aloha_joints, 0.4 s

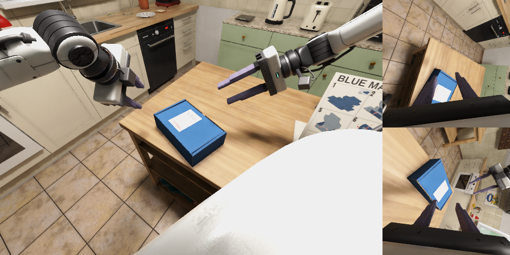R joints -5 135 -42 112 -144 -49 -39, 415 -377 1062, 53 62 -57, 37 44 82, 60. L joints 98 7 -89 84 75 -65 -48, 558 -126 1068, 44 -37 -82, 62 -52 58, 58. Torso joints 397. Base. Head -34 49. Camera 134 -43 1363, 55 -37 -75, -56 -83 0
[1.706, 0.116, -1.559, 1.459, 1.304, -1.132, -0.841, 0.45, -0.091, 2.358, -0.729, 1.956, -2.511, -0.847, -0.680, 0.47, 0.397, 0.000, 0.000, 0.000, -0.598, 0.849]

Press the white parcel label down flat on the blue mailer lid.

[1.711, 0.124, -1.552, 1.456, 1.314, -1.139, -0.855, 0.47, -0.083, 2.368, -0.744, 1.945, -2.517, -0.874, -0.672, 0.47, 0.397, 0.000, 0.000, 0.000, -0.598, 0.850]
